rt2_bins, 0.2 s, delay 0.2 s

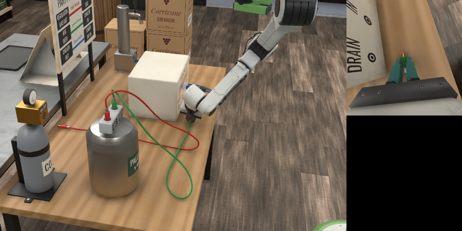R 722 -148 21, 25 -53 -81, -97 -20 -17, 15. Base. Camera 98 1369 1016, 36 -78 -52, -90 -44 3

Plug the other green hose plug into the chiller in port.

0 128 127 141 128 128 132 254 128 128 128
